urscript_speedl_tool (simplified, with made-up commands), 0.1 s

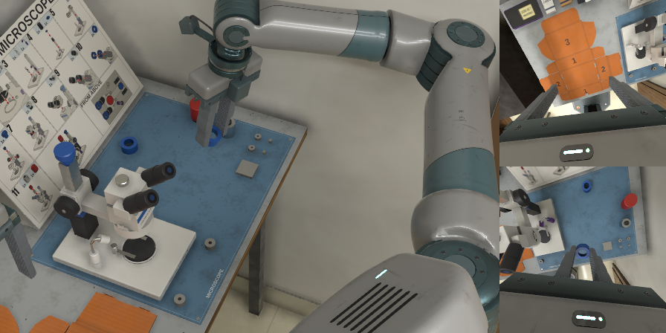R -65 981 900, -18 98 1, 69 12 71, 34. L -343 877 494, 0 100 0, 55 0 84, 128. Base. Camera 1969, 0 77 64, 100 0 0

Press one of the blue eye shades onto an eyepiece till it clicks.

right: speedl(in_tool([-0.076, -0.182, -0.141, 0.16, 0.54, -0.26]), a=5)
right: rq_move(255)
left: speedl(in_tool([0.000, 0.000, 0.000, 0.00, 0.00, 0.00]), a=5)
left: rq_move(0)
set_base([0.000, 0.000, 0.00])
